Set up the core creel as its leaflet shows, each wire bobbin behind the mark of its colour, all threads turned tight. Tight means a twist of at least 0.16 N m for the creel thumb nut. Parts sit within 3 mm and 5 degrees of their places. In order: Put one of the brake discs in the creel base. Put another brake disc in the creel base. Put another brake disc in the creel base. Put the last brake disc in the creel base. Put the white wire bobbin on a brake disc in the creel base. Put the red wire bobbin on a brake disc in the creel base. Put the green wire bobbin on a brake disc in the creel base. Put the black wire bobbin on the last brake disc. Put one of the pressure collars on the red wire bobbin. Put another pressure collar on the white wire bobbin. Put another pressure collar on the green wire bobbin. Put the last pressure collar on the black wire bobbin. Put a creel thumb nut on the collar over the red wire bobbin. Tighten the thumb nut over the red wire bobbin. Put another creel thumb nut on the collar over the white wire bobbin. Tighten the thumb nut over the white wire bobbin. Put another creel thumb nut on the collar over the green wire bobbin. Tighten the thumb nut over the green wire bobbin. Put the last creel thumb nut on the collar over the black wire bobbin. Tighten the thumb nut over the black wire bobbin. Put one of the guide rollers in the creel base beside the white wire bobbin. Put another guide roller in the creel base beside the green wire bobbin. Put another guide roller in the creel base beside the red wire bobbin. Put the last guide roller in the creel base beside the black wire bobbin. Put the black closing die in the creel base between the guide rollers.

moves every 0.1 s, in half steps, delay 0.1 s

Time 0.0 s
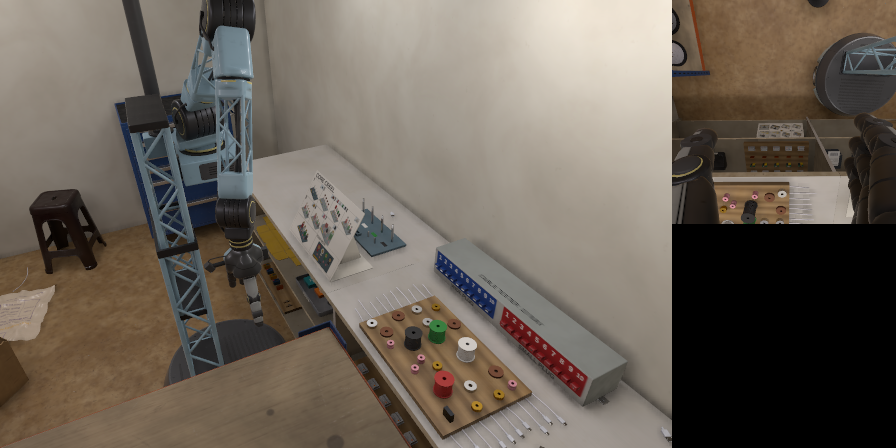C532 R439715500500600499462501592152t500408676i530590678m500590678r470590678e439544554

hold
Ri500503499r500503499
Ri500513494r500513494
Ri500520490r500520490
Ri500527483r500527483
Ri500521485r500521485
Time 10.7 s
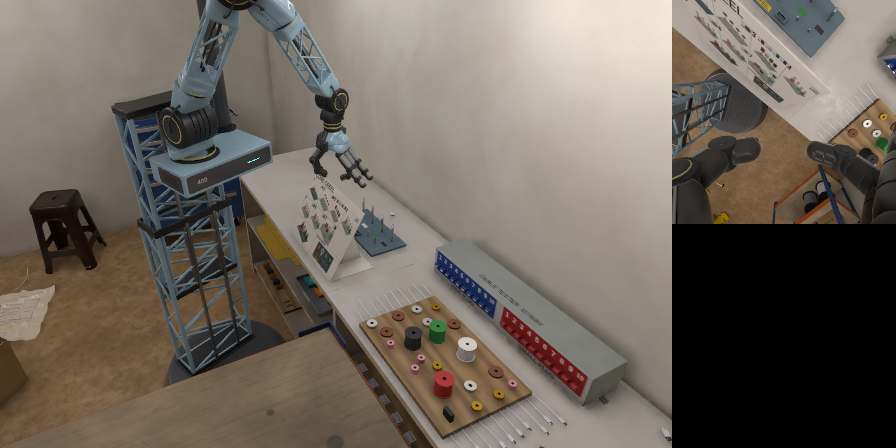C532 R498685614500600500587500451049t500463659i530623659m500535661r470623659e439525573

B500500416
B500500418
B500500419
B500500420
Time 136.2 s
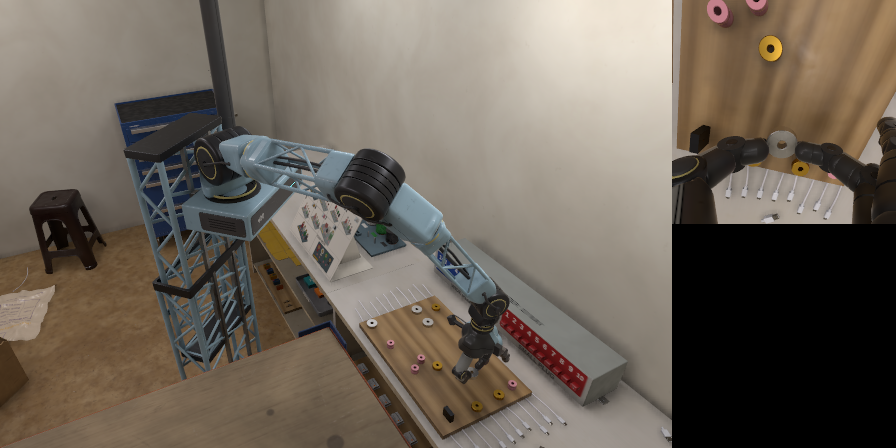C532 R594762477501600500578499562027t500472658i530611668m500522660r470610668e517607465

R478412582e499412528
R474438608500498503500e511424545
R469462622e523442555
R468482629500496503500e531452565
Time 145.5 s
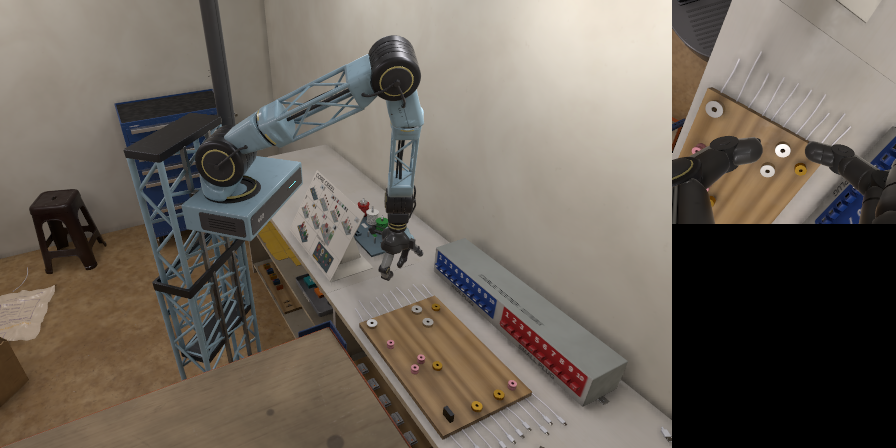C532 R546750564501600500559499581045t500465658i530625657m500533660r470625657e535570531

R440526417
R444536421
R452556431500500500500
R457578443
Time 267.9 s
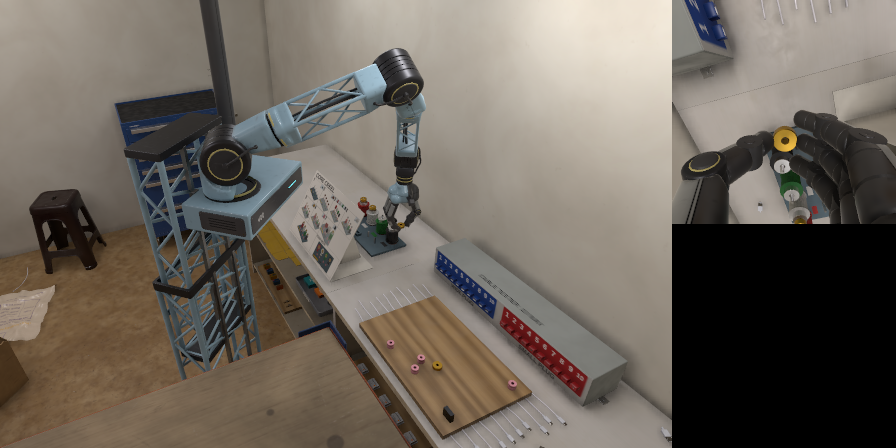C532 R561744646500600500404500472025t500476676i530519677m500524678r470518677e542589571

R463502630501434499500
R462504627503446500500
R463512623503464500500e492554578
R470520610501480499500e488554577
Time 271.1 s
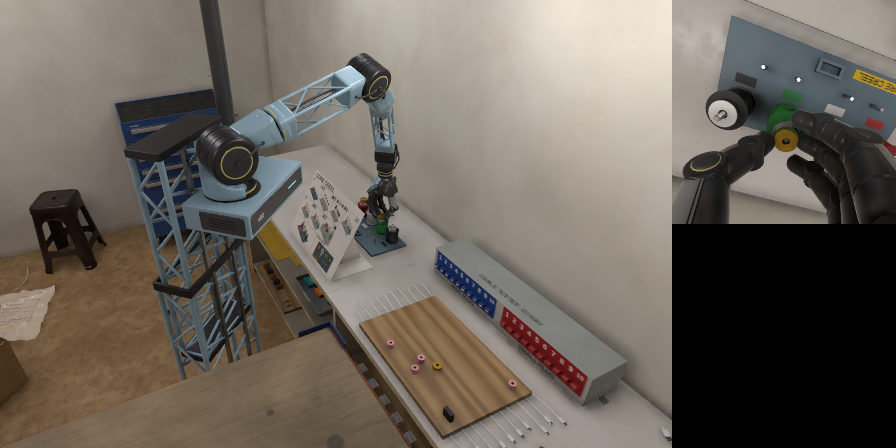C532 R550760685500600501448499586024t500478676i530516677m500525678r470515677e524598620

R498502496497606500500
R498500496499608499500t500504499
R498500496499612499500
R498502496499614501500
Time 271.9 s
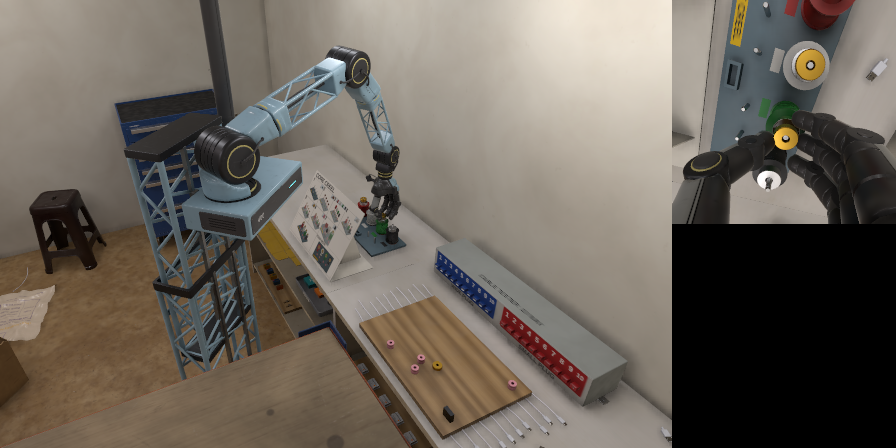C532 R549760684500600501589500547023t500477676i530517677m500524679r470516677e509594635

R497500503497614500500t500503499i500501500m500492498r500501500
R497500503497614500500
R500500503499614499500t500505498
R500500503499612499500t500507498i500499500r500499500
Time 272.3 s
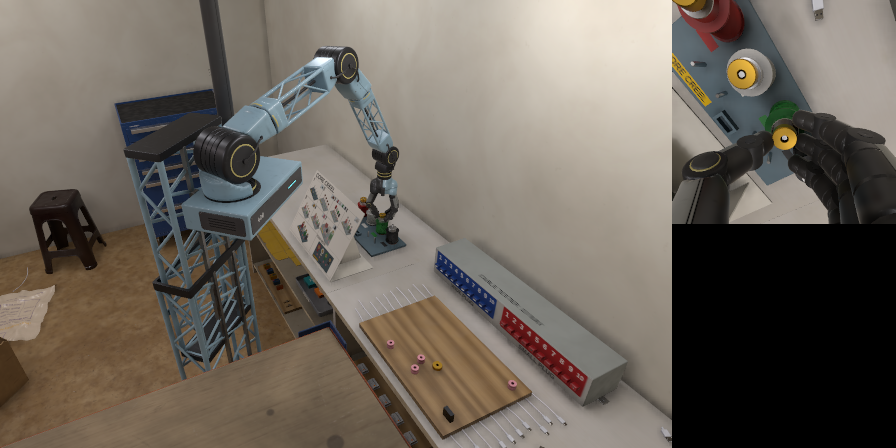C532 R548760684499600500594501466023t500476676i530518677m500522678r470517677e500595643

R500500503499610499500t500509498i500498500m500492498
R503500503499608499500t500510497m500492497r500498500
R506500502499606499500t500509497
R506502502499604499500t500508498m500493498r500500499
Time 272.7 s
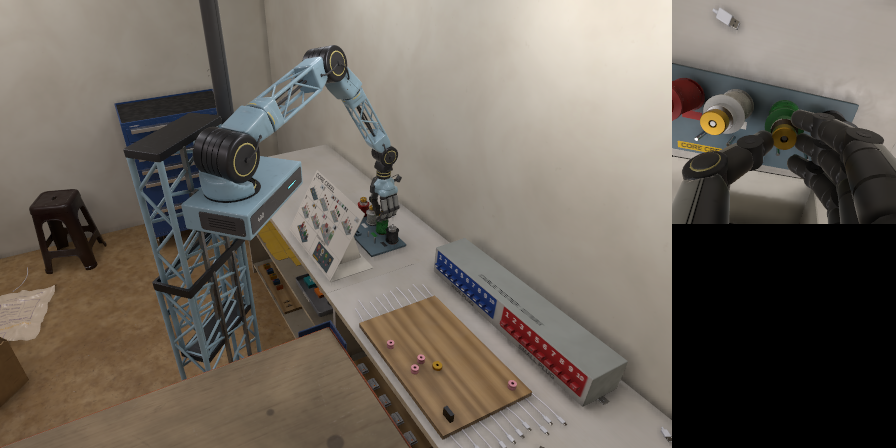C532 R548760685499600500541501409023t500476676i530516677m500522678r470515677e491597650

R507500501497602497500t500506498i500501500m500494498r500501500
R508500499497600497500t500505498
R508502497499598499500
R508500497499596499500
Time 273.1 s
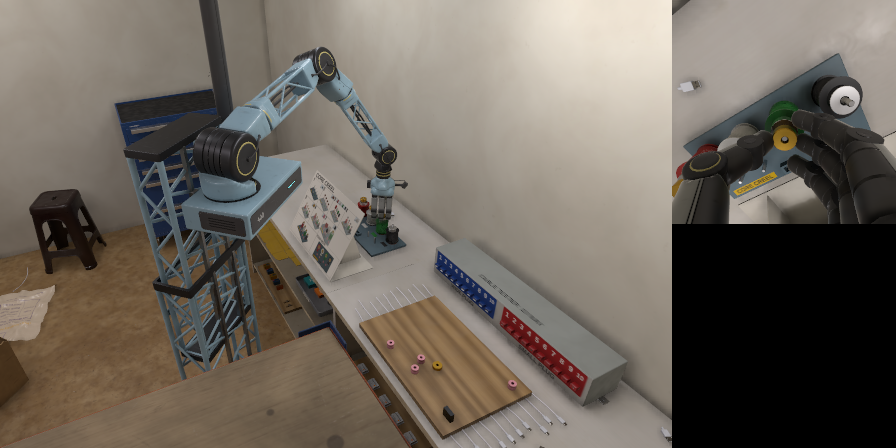C532 R548760686499600500470500405024t500476676i530517677m500523679r470516677e483601656

R510500495499584499500t500507498m500492497
R508502494499566499500i500499500m500493498r500499500
R505502494499522499500t500503499m500496499r500499500
R502502494500474500500t500499500i500501500m500499500r500501500e504500498
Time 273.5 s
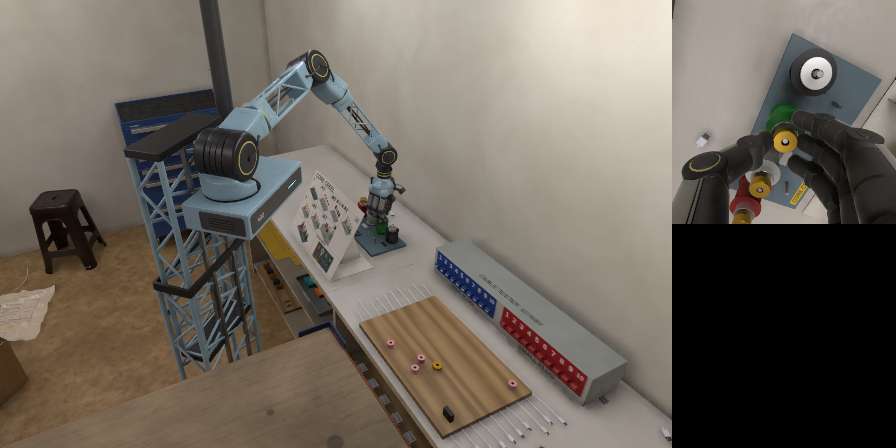C532 R549760686500600500431500427025t500476676i530517677m500524679r470515677e478604659

R500502494500434500500m500499500
R500502494500412500500t500498500i500502500m500500499r500502500
R498502496500402500500i500502500r500502500
R496502496500400500500t500498500i500503500m500502500r500503500
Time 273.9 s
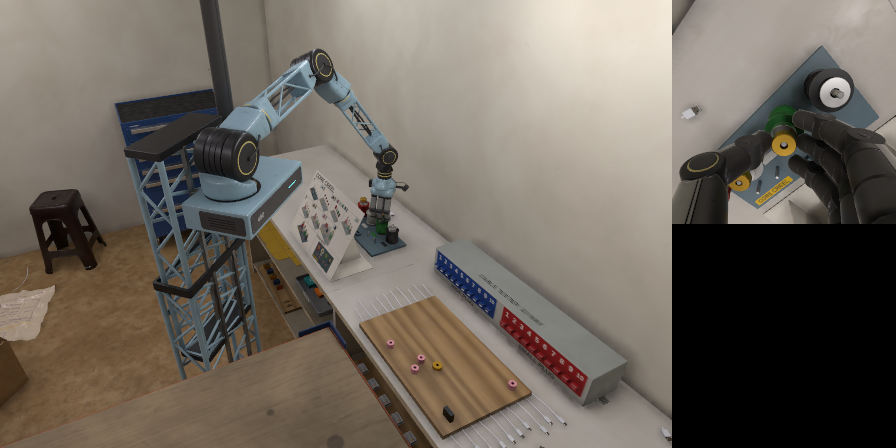C532 R549761685500600500481500402028t500473676i530519677m500525678r470517677e484601656

R497500497501398501500t500495499i500508500m500506500r500508500
R497498497501396501500t500494499i500508501m500505500r500510501
R500498497501396501500i500507501m500503500
R500498497501394501500t500499500r500505501
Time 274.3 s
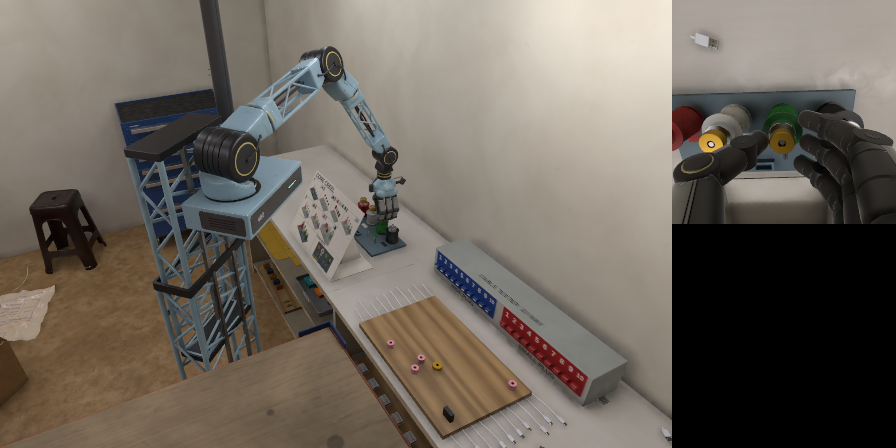C532 R549761685500600500553500415039t500468676i530527678m500529678r470526678e492597650

R501498499501390501500
R501498499501390501500
R500500497501390501500t500501500i500501500
R501500499501388501500
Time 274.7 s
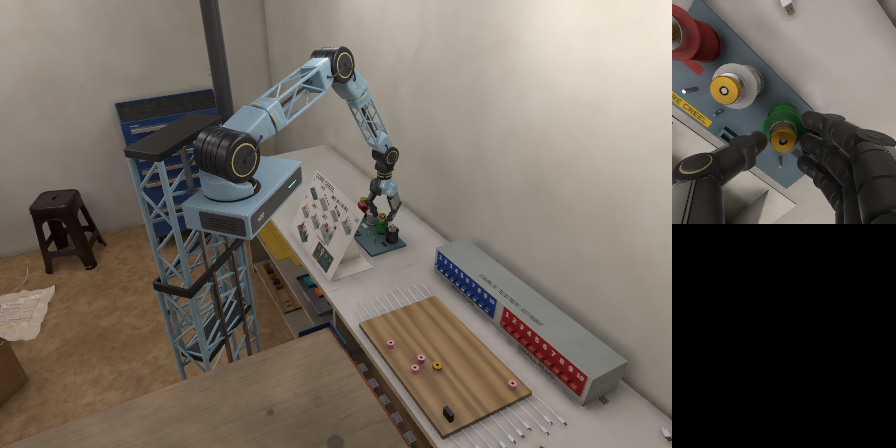C532 R549760684500600500598500480038t500468676i530528678m500530678r470528678e501595643

R501500499501386501500
R501498499501386501500
R500498500501384501500
R501500501503384500500
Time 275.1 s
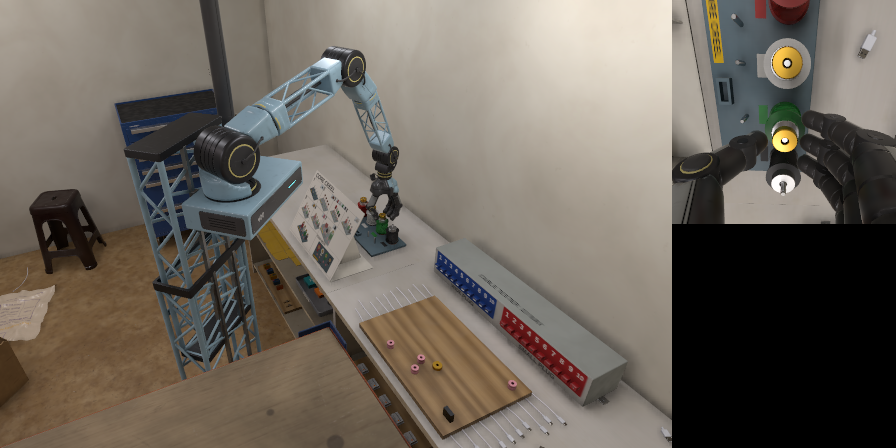C532 R549760684500600500580500560038t500468676i530529678m500530678r470528678e510595635

R501500501503384500500
R500500500501386501500
R500498500501390501500
R500500500501392501500
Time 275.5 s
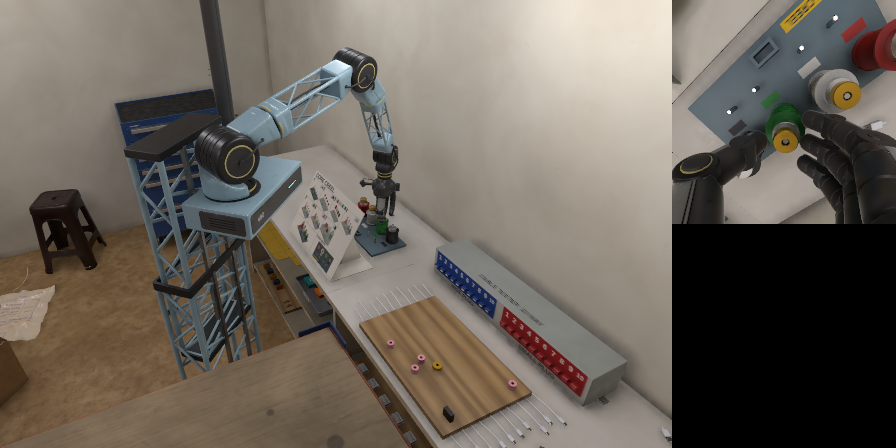C532 R550761684500600500509500600038t500468676i530529678m500530678r470528678e518596627

R501500501501394501500
R499500501500396500500
R499498501503398500500
R497500500501398501500
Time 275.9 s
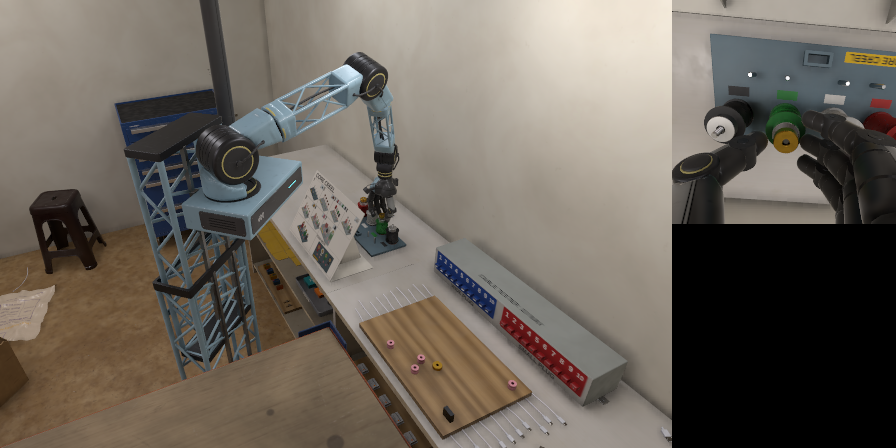C532 R549760685500600500437500578038t500468676i530529678m500530678r470528678e525600619

R500500500501400501500
R499500501503400500500
R499498501503400500500
R499500499500402500500
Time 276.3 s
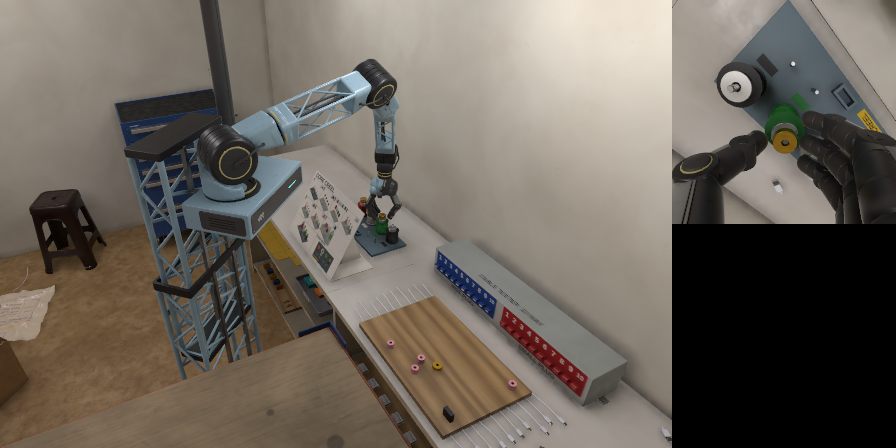C532 R549761685500600500401499515038t500468676i530529678m500530678r470528678e531604612

R500500500500404500500t500503500i500497500m500496500r500497500
R496500502501406501500t500506500i500495500m500494500r500495500e526530464
R497500500503408500500t500505500r500495500e540550439
R499498499503412500500t500505500i500495500m500494500r500495500e539552438
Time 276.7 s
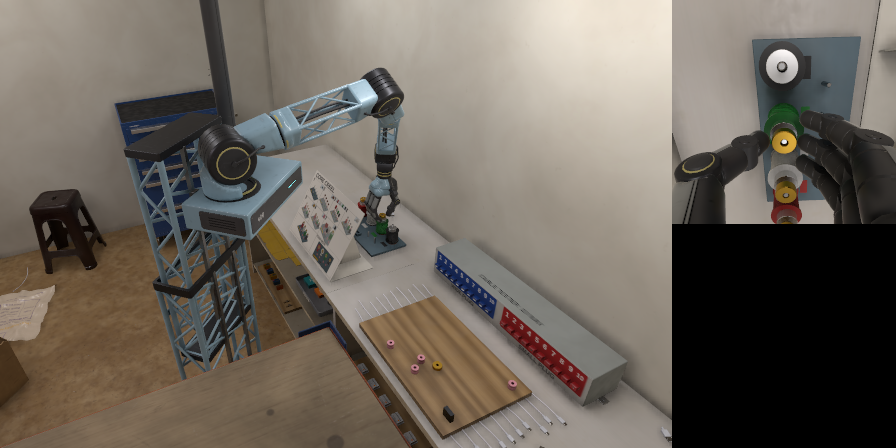C532 R549760685500600500414500449029t500473676i530525678m500525678r470524678e537611603

R500500497503420500500t500505500i500495500m500499500r500495500
R500500500500448500500t500501500i500501500m500499499r500499500
R499500501500480500500t500503499i500500499m500497499r500500499
Rt500506498i500499499m500494498r500498499
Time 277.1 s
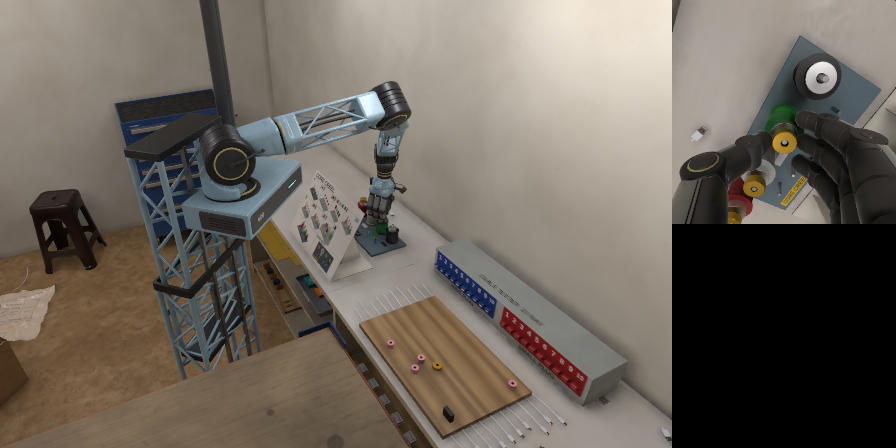C532 R549761685500600500440500420027t500475676i530523678m500525678r470521678e540616598

Rt500508497i500496499m500493498r500497499
R499500499500504500500
R499500499500530500500t500508497i500497499m500492498r500497499
R500500497500562500500i500498500
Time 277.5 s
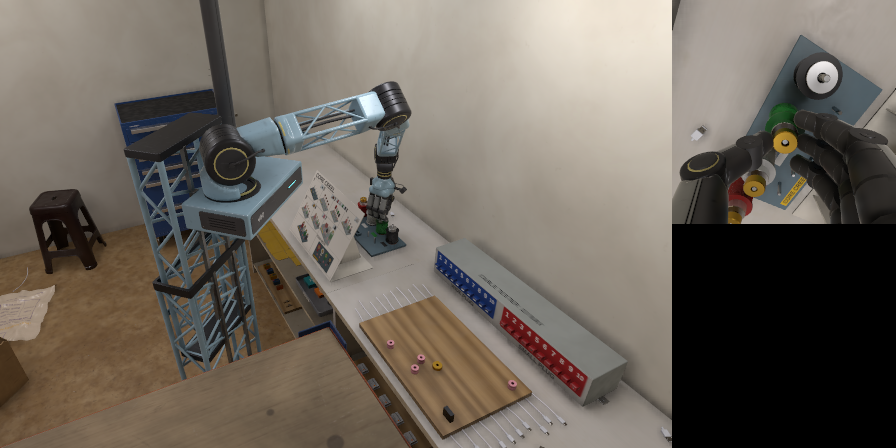C532 R549761685500600500434500425025t500476675i530519677m500524678r470519677e540615599

R498500496499582499500e472454544
R500500497497590500500m500492498e457444566
R499498499497594500500
R500498497500598500500
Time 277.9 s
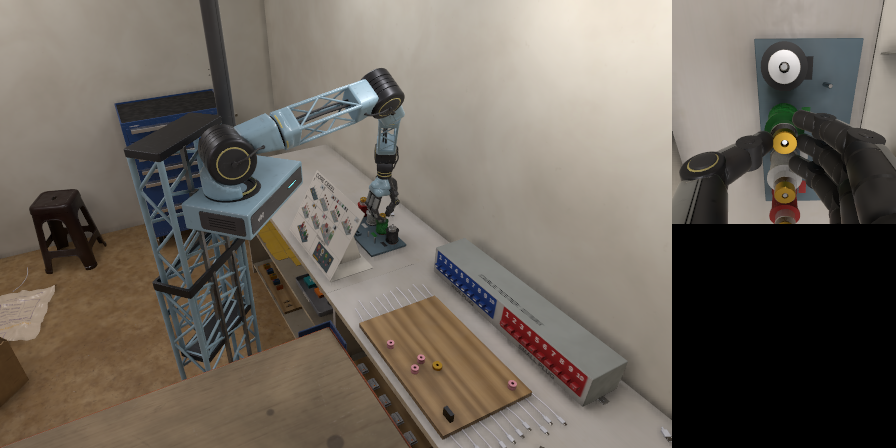C532 R549761685500600500402500478024t500476675i530518677m500524678r470517676e534606609

R498500496500598500500
R498500496497598500500t500508498
R499500499497596500500
R499500499499598499500m500492498
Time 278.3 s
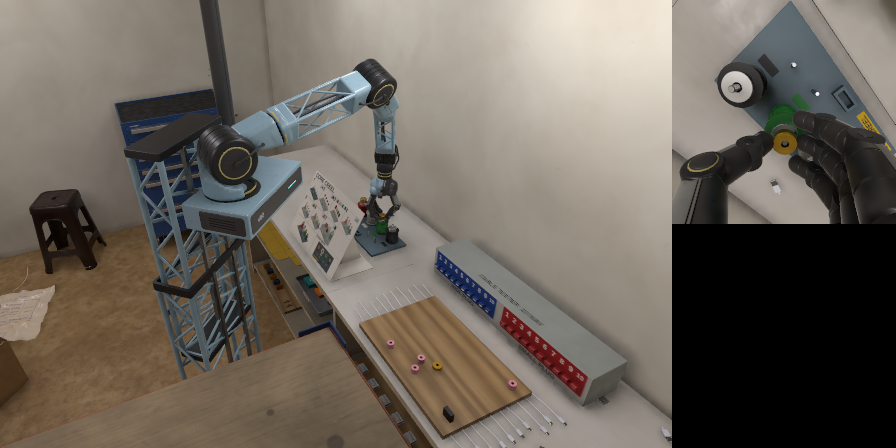C532 R549761685499600500412499547024t500476675i530518677m500524678r470517676e528602615

R498500496499600499500
R499500499497602500500
R499500499497604500500
R499500499499604499500
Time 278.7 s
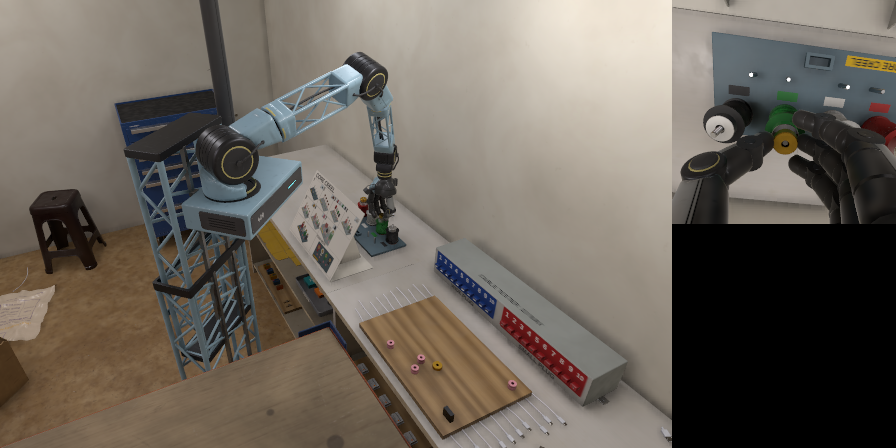C532 R549761685499600500467500595024t500477675i530518677m500524679r470517676e522598623

R499500499499606499500i500499500m500490498
R499500499499610499500
R499502499499614499500
R499502499499614499500
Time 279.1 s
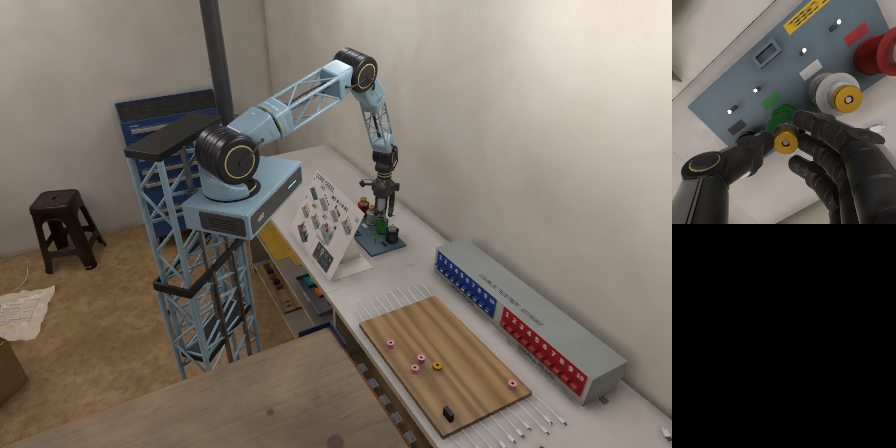C532 R549761685500600500545500589024t500477675i530517677m500525679r470517676e514595631

R499502499499616501500
R501502499499616501500
R501500499497616500500
R500500500499616499500
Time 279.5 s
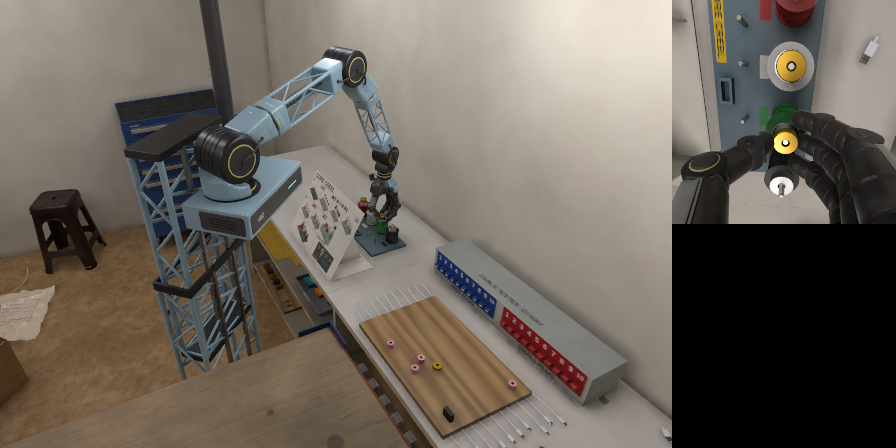C532 R549761685499600500597501525024t500477675i530517677m500524679r470517676e506595638

R501502499499616499500
R501502499499616499500
R501500499497614500500
R501502499497610500500
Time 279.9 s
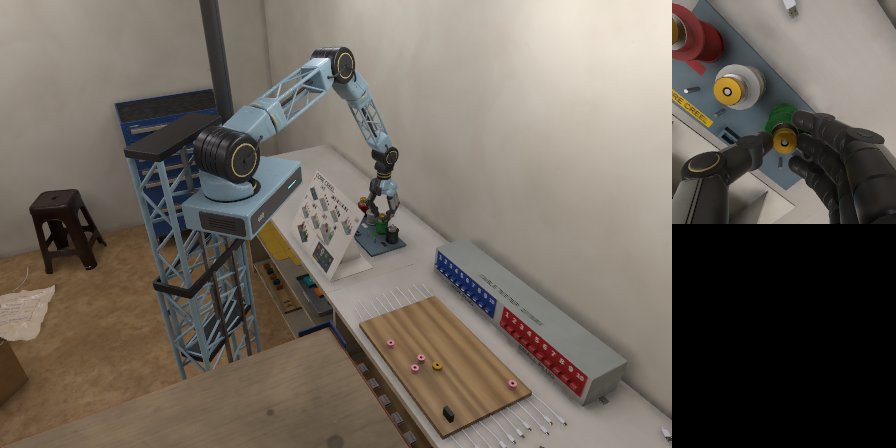C532 R549761685499600500583501444024t500476676i530517677m500524679r470517676e497596646

R501502499499608499500
R503500497499606499500
R503502497499604499500
R503502497499602499500
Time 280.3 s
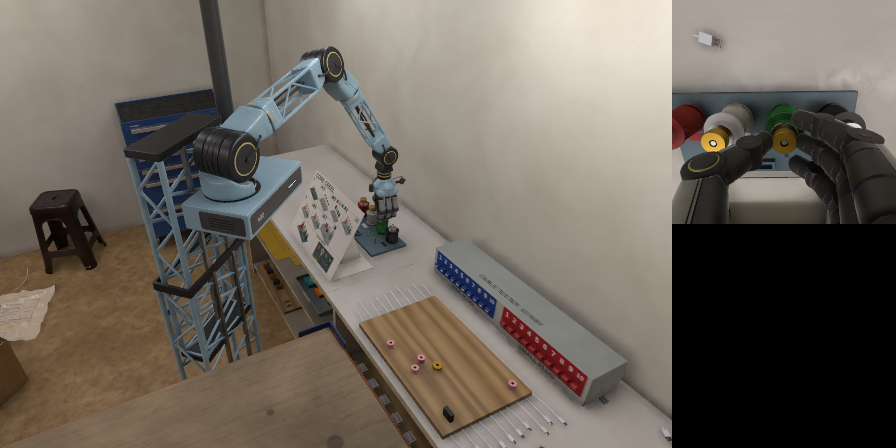C532 R549761685500600501520501402024t500476676i530517677m500523679r470517676e488599652

R503502497499600499500
R503502497497598500500
R504500496497594500500
R502502494499582499500
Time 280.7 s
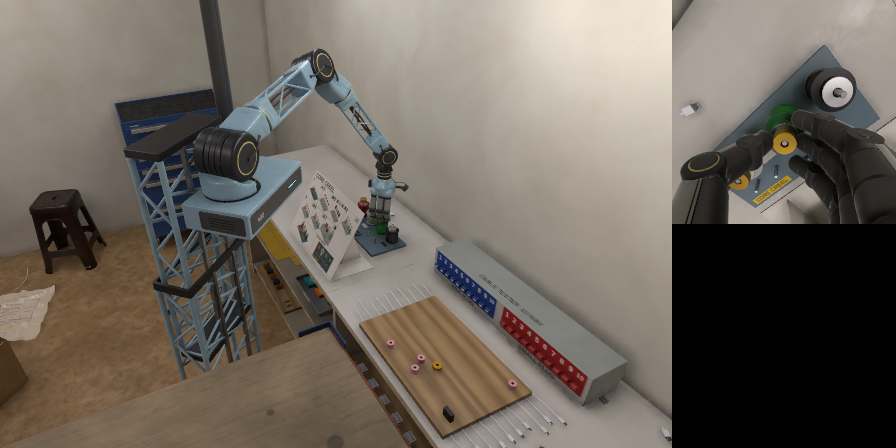C532 R549761686499600500450500413024t500476676i530517677m500524679r470517676e481603658

R501502496499560499500t500507498m500493498r500499500
R501502496500512500500t500502499m500497499
R501502496500464500500t500499500m500501500r500501500
R500502494500428500500i500501500e523488486
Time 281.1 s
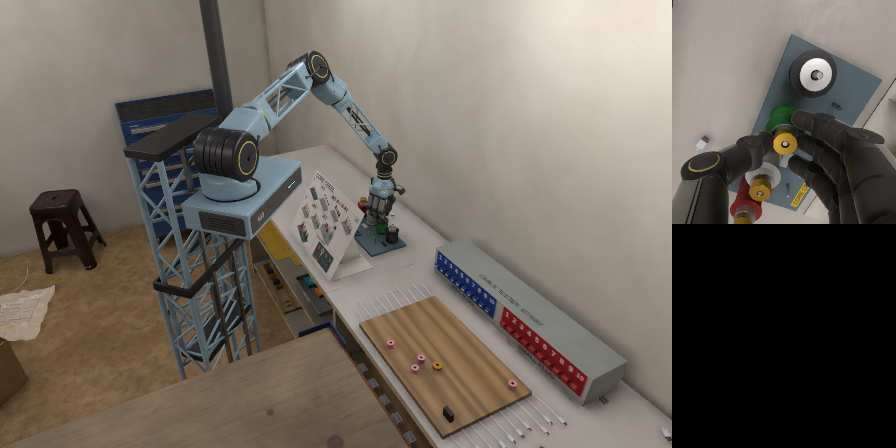C532 R549761685500600500439500421026t500476675i530517677m500525679r470517676e480604658

R498500496500410500500t500499500i500502500r500502500
R496500499501402501500t500499500m500501500r500502500
R496500499501398501500t500498500i500504500m500503500r500504500
R497500497501396501500t500494500i500508501m500506500r500508501
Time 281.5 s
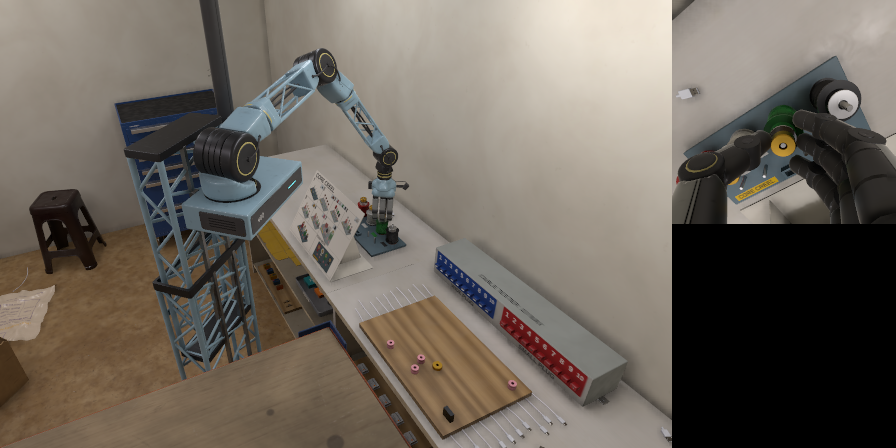C532 R549761685500600500503500400030t500472676i530519677m500526679r470519676e487600654

R499498499500396500500t500494500i500509501m500504499r500508501
R499498499500394500500m500502499r500506501
R499498499501392501500t500499500m500500499r500504501
R499500499501392501500t500501500
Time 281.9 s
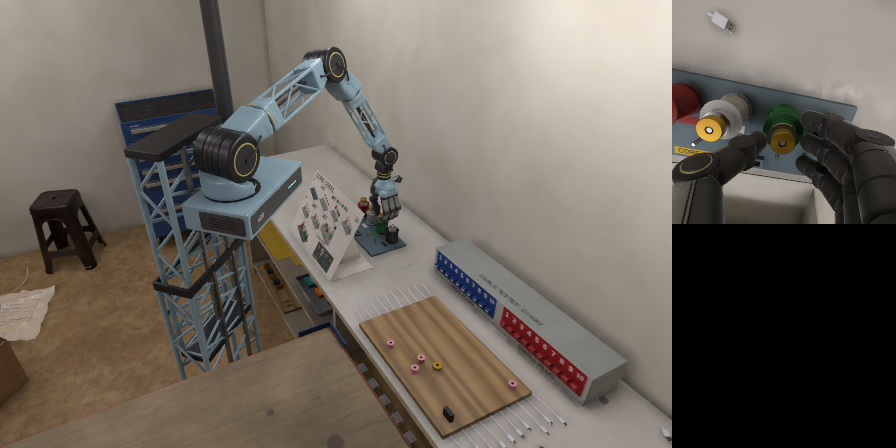C532 R549761685500600500572500431039t500467676i530528678m500530678r470527678e495597648

R501498499501390501500
R500498500501390501500i500501500
R501498499501388501500
R500500497501386501500
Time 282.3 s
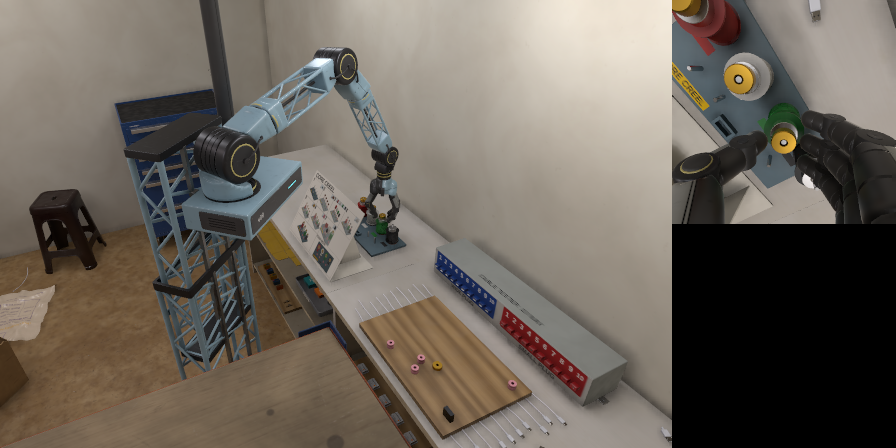C532 R549761685500600500600500505038t500468676i530529678m500529678r470528678e504595640

R499500499501384501500
R500500500501384501500
R500500500501384501500
R501500499501386501500
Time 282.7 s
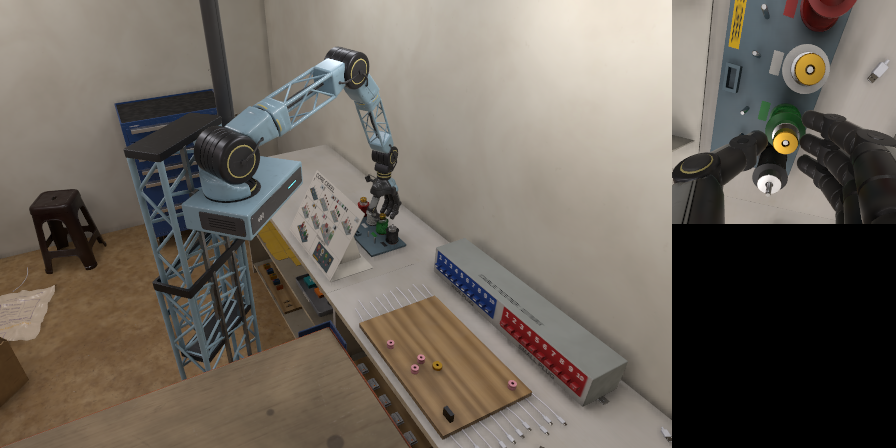C532 R549761685500600500562500578038t500468676i530529678m500529678r470528678e512596632

R500500500501388501500
R501498501501388501500e533508465
R501498501501392501500
R500498500501394501500
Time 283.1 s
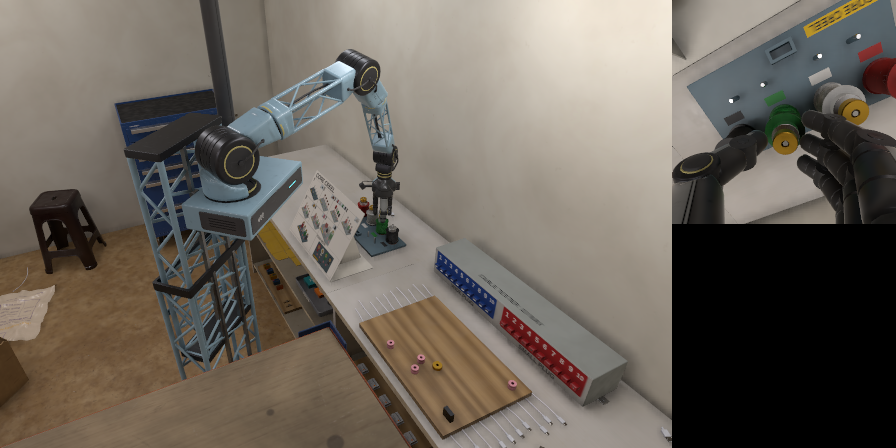C532 R549761685500600500486500599038t500468676i530529678m500529678r470528678e520598625

R500500500503396500500
R500500500503398500500
R497500500500400500500
R499500501500400500500
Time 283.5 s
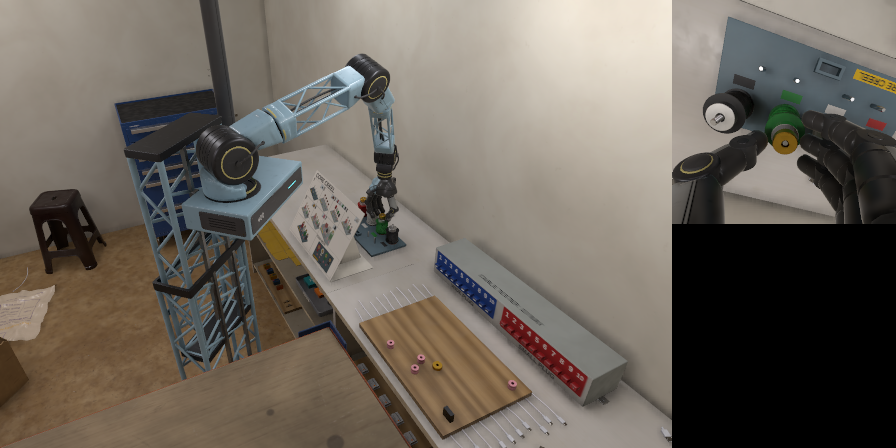C532 R549761685500600500422500562038t500468676i530529678m500529678r470528678e526601618

R499500501501400501500
R500500500501402501500
R499500499503402500500t500501500m500499500
R499498501503404500500t500504500i500497500m500496500r500496500
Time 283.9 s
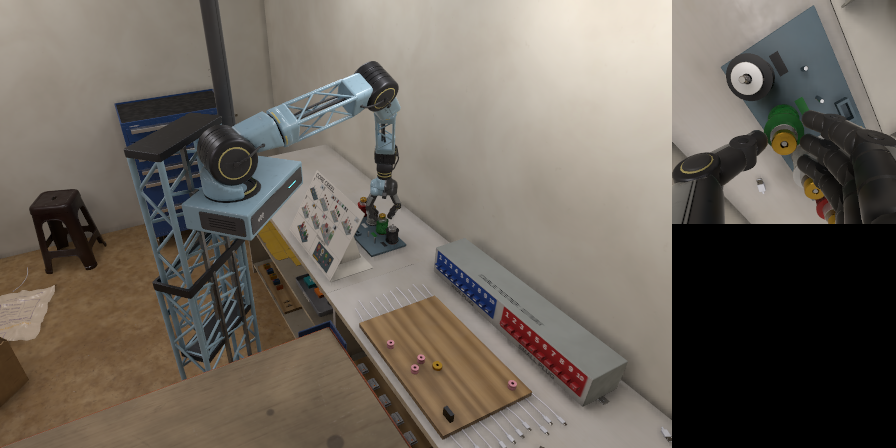C532 R549761685500600500400500494038t500468676i530529678m500529678r470528678e532605610

R497500500501406501500t500505500i500496500m500495500r500495500e533536454
R497500500501408501500t500505500i500496500m500495500e544558435
R500500500503414500500t500505500i500496500m500495500r500495500e536552444
R500498500503426500500t500505500i500496500m500495500r500495500
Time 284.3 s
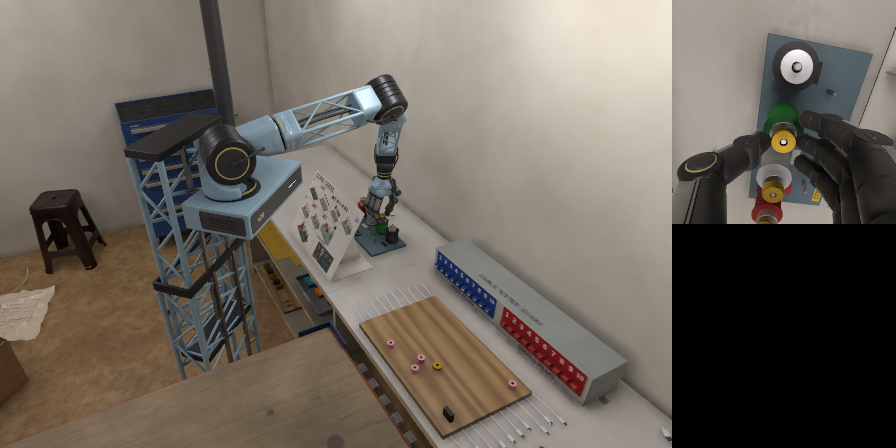C532 R549761685499600500425499434027t500474676i530525678m500524678r470523678e540614600

R499498501501454499500t500501500i500496500m500499500
Rt500502499i500501500m500498499r500500499
Rt500505498i500500499m500495498r500499499
Rt500509497i500498499m500493498r500498499
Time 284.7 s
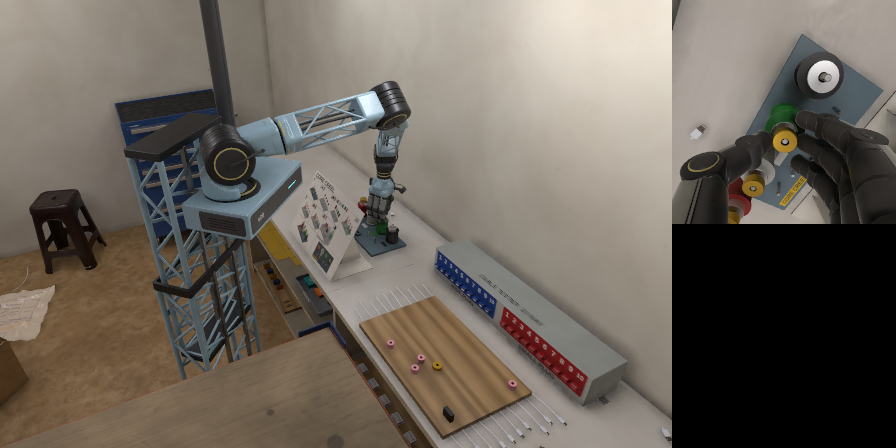C532 R549761685500600500440500420026t500475676i530523678m500524679r470520677e540616599

R499500499500508500500t500510497i500497499m500493498r500497499
R499500499500536500500i500497500
R500500497499566501500m500492498r500498500
R498500496499590501500e469454550
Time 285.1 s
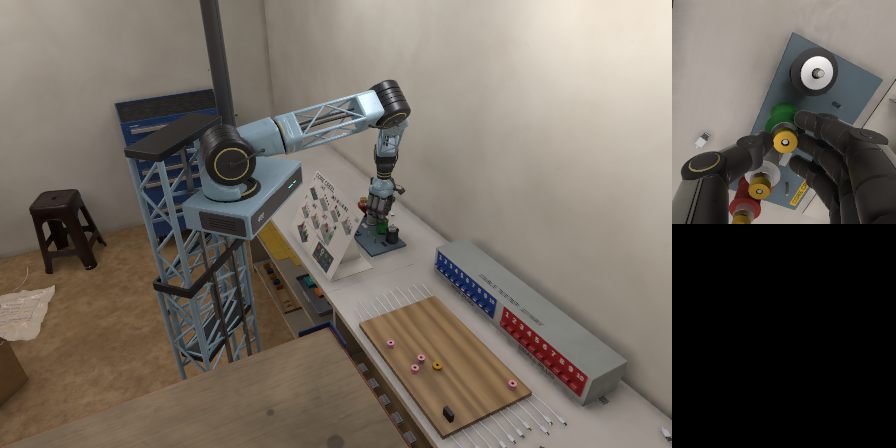C532 R549761685500600500423500437024t500476676i530520677m500524679r470517676e539614600

R498500496497600500500e444432584
R500500497499604499500
R500500497499604499500e461464551
R500500494499602501500
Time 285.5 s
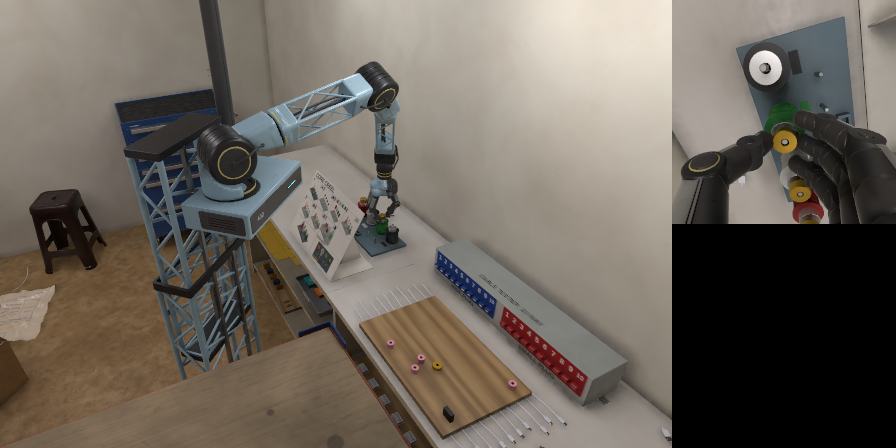C532 R549761685500600501400500504024t500476676i530519677m500524679r470517677e530603613

R498500496497600500500t500509497i500499500m500491498r500499500
R498500496497602500500
R498500496497604500500
R498500496499606499500
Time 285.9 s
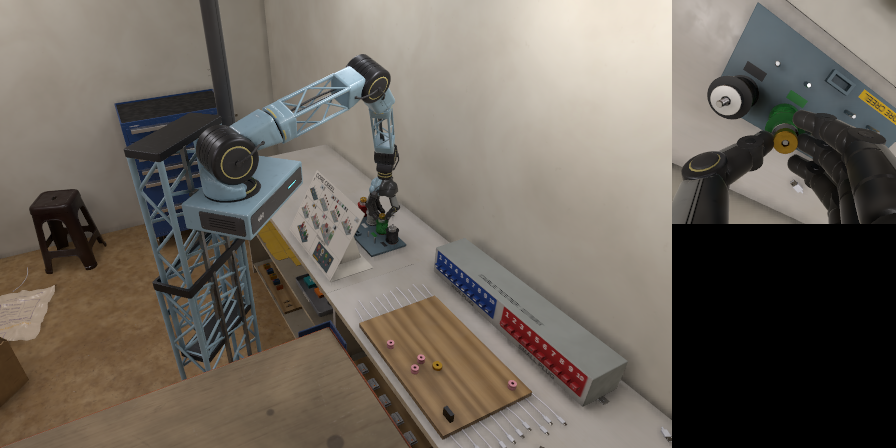C532 R550761685499600500429499570024t500477675i530518677m500524679r470516677e524599621

R498500496499608499500
R497500497497610500500
R497500497499612501500
R497502497499614499500
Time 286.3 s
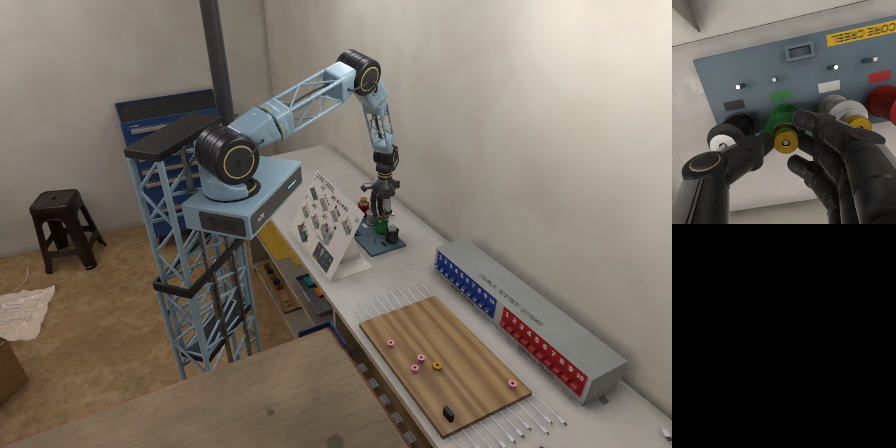C532 R550761685499600500500500600024t500477675i530518677m500525679r470516677e517597628

R497500497499616499500
R497500497497616500500
R499502499497614500500
R499502499497614500500i500499500m500489497
